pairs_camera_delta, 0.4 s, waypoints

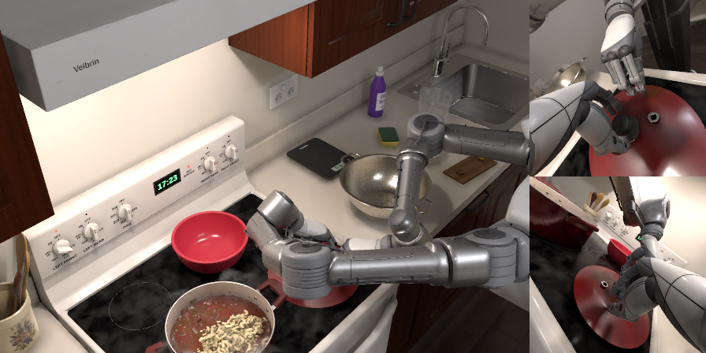R 219 267 1621, -32 69 65, -89 -45 4, 14, tips 16 36 134, 26 65 135, 7 66 135, -11 43 71. L 142 232 1665, 1 80 60, -94 20 -26, 56, tips 13 -15 134, 26 -87 135, 7 -87 135, -11 -43 71. Base. Camera 1248, -1 -80 -60

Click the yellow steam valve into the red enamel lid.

R: position x=+17 y=-42 z=-15 rotation rx=-0.4 ry=+0.3 rz=-0.4 grip=+17 thumb thumb_x=-1 thumb_y=-10 thumb_z=+0 index index_x=+0 index_y=+11 index_z=+1 middle middle_x=+0 middle_y=+10 middle_z=+0 ring ring_x=+0 ring_y=+0 ring_z=+0 | L: position x=+0 y=-12 z=-9 grip=-1 thumb thumb_x=+0 thumb_y=+0 thumb_z=+0 index index_x=+0 index_y=+0 index_z=+0 middle middle_x=-1 middle_y=+0 middle_z=+0 ring ring_x=+0 ring_y=+0 ring_z=-1 | base forward=+0 left=+0 turn_left=+0.0
